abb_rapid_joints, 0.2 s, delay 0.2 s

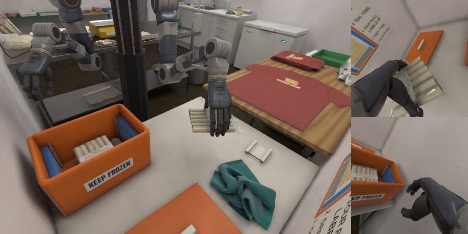R joints 38 -5 -34 131 1 -73 -4, 438 -203 253, 30 0 -96, 96 -1 30, 46, tips 15 17 124, 24 77 125, 6 77 125, -10 40 66, -22 39 59. L joints 18 28 17 95 11 -91 -29, 506 384 210, -1 0 -100, -100 -4 1, 96, tips 15 22 118, 22 -115 119, 4 -114 121, -12 -115 117, -27 -104 102. Torso joints 697. Base. Camera 977 235 597, -78 5 -62, 2 100 5
T_ROB_R: MoveAbsJ [37.8,-4.7,-34.1,131.2,1.3,-73.1,-4.4], vmax, fine, tool0;
T_ROB_R: g_MoveTo 45.6;
T_ROB_R: Set_thumb [15.2,16.5,124.3];
T_ROB_R: Set_index [23.8,77.2,125.3];
T_ROB_R: Set_middle [6.4,77.0,125.2];
T_ROB_R: Set_ring [-10.0,40.0,66.1];
T_ROB_R: Set_little [-21.7,39.5,59.0];
T_ROB_L: MoveAbsJ [17.6,28.1,16.9,95.3,10.7,-90.8,-29.4], vmax, fine, tool0;
T_ROB_L: g_MoveTo 96.0;
T_ROB_L: Set_thumb [15.0,21.7,117.9];
T_ROB_L: Set_index [21.7,-115.2,118.7];
T_ROB_L: Set_middle [4.4,-114.3,121.0];
T_ROB_L: Set_ring [-12.5,-115.3,116.7];
T_ROB_L: Set_little [-27.4,-104.0,102.3];
Set_torso [697.2];
Set_base [0.0,0.0,0.0];

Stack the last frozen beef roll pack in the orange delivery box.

T_ROB_R: MoveAbsJ [37.8,-4.7,-34.1,131.3,1.3,-73.2,-4.5], vmax, fine, tool0;
T_ROB_R: Set_thumb [15.1,16.2,124.5];
T_ROB_R: Set_index [23.6,77.4,125.1];
T_ROB_R: Set_middle [6.5,77.5,125.4];
T_ROB_R: Set_ring [-10.0,40.2,65.6];
T_ROB_R: Set_little [-21.3,39.7,58.3];
T_ROB_L: MoveAbsJ [8.6,29.2,13.4,99.2,12.4,-96.5,-28.2], vmax, fine, tool0;
T_ROB_L: Set_thumb [11.7,6.4,121.8];
T_ROB_L: Set_index [22.3,-105.0,122.7];
T_ROB_L: Set_middle [4.9,-106.3,122.3];
T_ROB_L: Set_ring [-12.5,-109.6,118.7];
T_ROB_L: Set_little [-28.6,-105.6,101.3];
